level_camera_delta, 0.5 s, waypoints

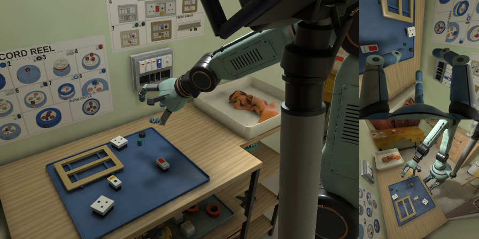R -74 446 791, -58 66 48, -3 -61 80, 63, tips 0 -40 147, 34 20 147, -34 19 146. Base. Camera 663, 1 53 85, 100 -1 0

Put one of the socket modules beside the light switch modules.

R411557352464475452501t500500500i500500500m500500500 B500500500
